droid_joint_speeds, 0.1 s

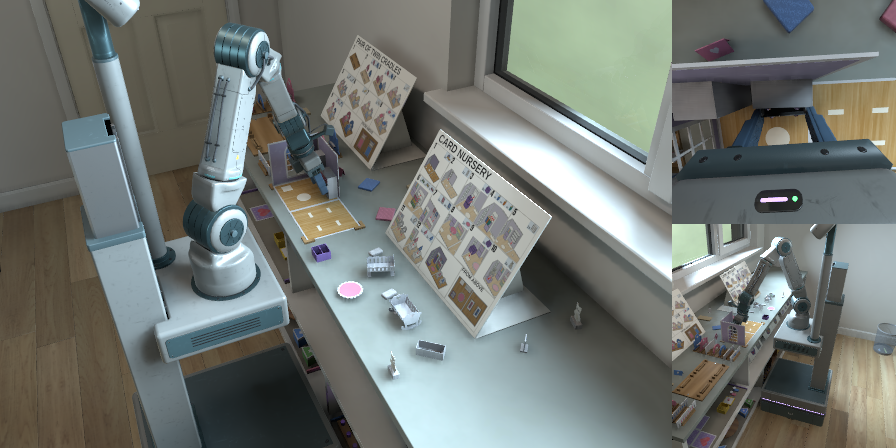R joints -24 18 21 130 -44 27 81, 399 252 760, 31 1 -95, 2 -100 0, 55. Torso joints 341. Base. Camera -110 -1229 1710, 29 77 -57, 92 -38 -5

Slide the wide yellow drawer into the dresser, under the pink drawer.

[-0.04, -0.01, -0.06, 0.05, -0.09, -0.06, 0.09, 0.41, 0.000, 0.000, 0.000, 0.00]
